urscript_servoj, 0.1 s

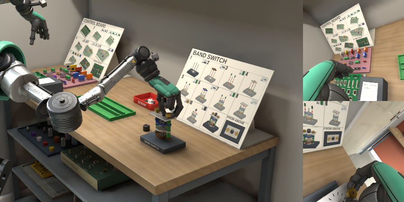R joints -45 60 78 101 40 -98 64, 250 -726 971, 0 0 -100, -6 -100 0, 16, tips 14 32 124, 24 62 125, 6 65 125, -9 40 61, -21 39 55. L joints 121 13 -81 90 -105 95 -105, 507 -67 1127, 0 0 -100, -100 0 0, 96, tips 15 12 123, 21 -106 124, 4 -106 125, -13 -107 122, -28 -104 102. Torso joints 210. Base. Camera -1091 -1107 1525, 89 30 -34, 32 -95 1
servoj([-0.7847, 1.0466, 1.3662, 1.7612, 0.7059, -1.7119, 1.1148]) # right
rq_move(213) # right
set_thumb([0.014, 0.032, 0.124]) # right
set_index([0.024, 0.062, 0.125]) # right
set_middle([0.006, 0.065, 0.125]) # right
set_ring([-0.009, 0.040, 0.061]) # right
set_little([-0.021, 0.039, 0.055]) # right
servoj([2.1126, 0.2228, -1.4101, 1.5677, -1.8357, 1.6666, -1.8303]) # left
rq_move(0) # left
set_thumb([0.015, 0.012, 0.123]) # left
set_index([0.021, -0.106, 0.124]) # left
set_middle([0.004, -0.106, 0.125]) # left
set_ring([-0.013, -0.107, 0.122]) # left
set_little([-0.028, -0.104, 0.102]) # left
set_torso([0.210])
set_base([0.000, 0.000, 0.0000])

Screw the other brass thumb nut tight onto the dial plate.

servoj([-0.7913, 0.9465, 1.4505, 1.7684, 0.8905, -1.4959, 0.6190]) # right
rq_move(203) # right
set_thumb([0.014, 0.031, 0.124]) # right
set_index([0.024, 0.064, 0.124]) # right
set_middle([0.007, 0.066, 0.125]) # right
set_ring([-0.009, 0.040, 0.062]) # right
set_little([-0.020, 0.039, 0.055]) # right
servoj([2.1174, 0.2217, -1.4070, 1.5652, -1.8335, 1.6700, -1.8322]) # left
set_torso([0.208])
